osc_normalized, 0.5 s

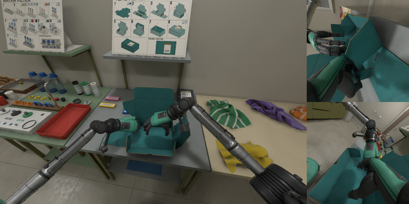R 428 12 90, 1 5 -100, 2 100 5, 82, tips 15 0 125, 21 94 126, 4 99 125, -13 99 122, -27 96 107. L 505 145 48, 75 -3 -67, 4 100 0, 0, tips 17 -36 105, 19 -51 107, 7 -45 62, -10 -43 56, -22 -42 51. Base. Head 4 38. Camera 99 6 560, 77 6 -63, 7 -100 0

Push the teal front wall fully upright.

[-0.385, 0.070, 0.063, 0.043, -0.004, -0.166, 0.17, 0.000, 0.104, 0.001, -0.001, -0.097, 0.000, 0.000, -0.120, 0.000, 0.000, -0.123, 0.000, 0.002, -0.106, 0.011, -0.002, -0.001, 0.005, -0.004, -0.010, 0.000, 1.00, 0.000, 0.000, 0.000, 0.000, 0.000, 0.000, 0.000, 0.000, 0.000, 0.000, 0.000, 0.000, 0.000, 0.000, 0.000, 0.000, 0.000, 0.000, 0.000, 0.000]
